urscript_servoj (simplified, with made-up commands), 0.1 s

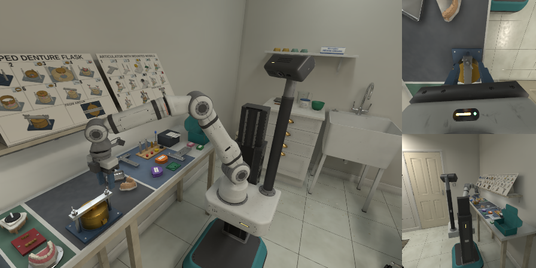R joints 38 27 80 0 73 -44, 518 -356 146, 0 0 -100, -11 99 0, 44. Torso joints 347. Base. Camera 873 263 645, -79 -46 -40, -52 85 4
servoj([0.6590, 0.4655, 1.3914, -0.0029, 1.2816, -0.7671])
rq_move(153)
set_torso([0.347])
set_base([0.000, 0.000, 0.0000])

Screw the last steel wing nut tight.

servoj([0.6609, 0.3907, 1.4484, -0.0029, 1.3007, -0.7692])
